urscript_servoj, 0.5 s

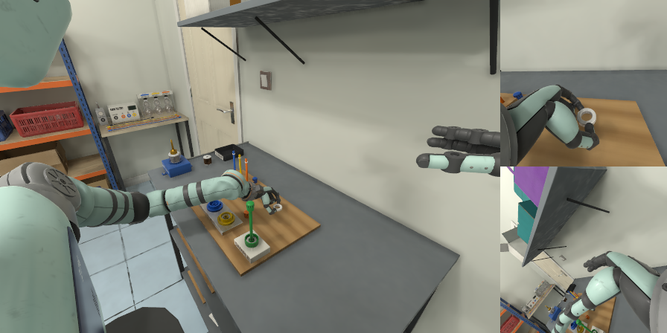R joints 39 69 2 121 -81 50 -116, 424 -162 452, -16 99 -5, 99 15 -6, 81, tips 13 -10 103, 18 89 104, 3 90 105. L joints 31 41 -25 98 45 -63 95, 591 214 54, 29 -55 -78, -89 -46 -1, 16, tips 14 -18 91, 14 -57 92, 5 -37 54. Torso joints 274. Base. Camera 147 -207 548, 54 69 -48, 78 -63 -3
servoj([0.6744, 1.2017, 0.0385, 2.1128, -1.4181, 0.8798, -2.0315]) # right
rq_move(0) # right
set_thumb([0.013, -0.010, 0.103]) # right
set_index([0.018, 0.089, 0.104]) # right
set_middle([0.003, 0.090, 0.105]) # right
servoj([0.5385, 0.7239, -0.4278, 1.7087, 0.7877, -1.0914, 1.6645]) # left
rq_move(203) # left
set_thumb([0.014, -0.018, 0.091]) # left
set_index([0.014, -0.057, 0.092]) # left
set_middle([0.005, -0.037, 0.054]) # left
set_torso([0.274])
set_base([0.000, 0.000, 0.0000])

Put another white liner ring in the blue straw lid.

servoj([0.6758, 1.2011, 0.0360, 2.1111, -1.4190, 0.8797, -2.0319]) # right
servoj([0.2364, 0.9223, -0.2151, 1.9927, 0.8308, -1.1392, 1.8051]) # left
rq_move(252) # left
set_thumb([0.014, -0.021, 0.089]) # left
set_index([0.015, -0.053, 0.090]) # left
set_base([0.000, 0.000, -0.0001])
